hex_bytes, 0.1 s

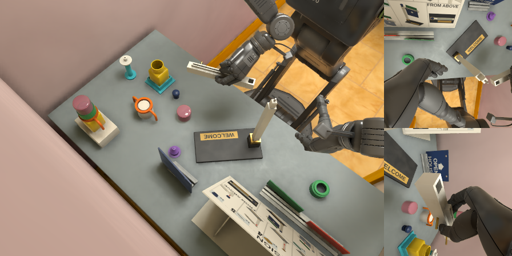R 93 771 553, -65 72 23, -34 0 -94, 20, tips 15 28 124, 24 63 125, 7 64 125, -10 42 56, -22 42 51. L 298 661 336, -6 44 89, 20 -87 45, 96, tips 15 12 123, 21 -106 124, 4 -106 125, -13 -107 122, -28 -104 102. Base. Camera 1826, 0 90 43, 100 0 0

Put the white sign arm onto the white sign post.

7A28A871779680B795F0F800800800800800800800800800800800800800800800800800800800800800000800800800800800800800800800800800800800800800800800800
